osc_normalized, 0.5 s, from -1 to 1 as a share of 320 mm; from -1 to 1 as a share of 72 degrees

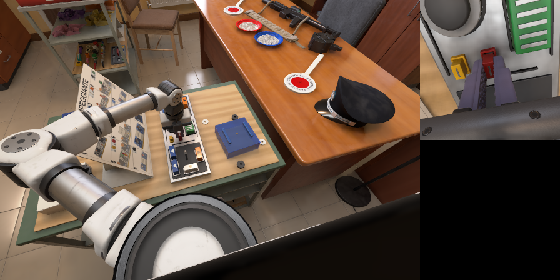R 705 -10 61, 0 0 -100, 0 -100 0, 11. Base. Camera 239 -18 675, 54 -15 -83, -26 -97 0

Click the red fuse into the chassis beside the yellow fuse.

[0.000, 0.001, -0.048, 0.000, 0.000, 0.000, 1.00, 0.000, 0.000, 0.000]
